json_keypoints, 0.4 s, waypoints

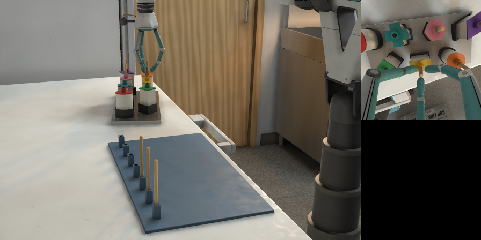R 419 -598 1012, -1 -2 -100, -81 -59 2, 19, tips 0 -16 200, 14 8 200, -14 8 200. Base. Camera 903 1022 1425, -33 -88 -34, -94 35 0
{"arm": {"points": [420.3, -596.2, 1132.1, 434.9, -586.8, 1011.7, 403.2, -610.0, 1012.5], "thumb": [0.0, -16.3, 200.0], "index": [13.6, 8.0, 199.5], "middle": [-14.0, 8.0, 199.8]}, "base": [0.0, 0.0, 0.000]}

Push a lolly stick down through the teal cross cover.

{"arm": {"points": [439.0, -538.7, 1176.7, 453.5, -529.3, 1056.4, 421.9, -552.4, 1057.1], "index": [14.0, 7.6, 199.5], "middle": [-14.1, 8.2, 199.7]}, "base": [0.0, 0.1, 0.000]}
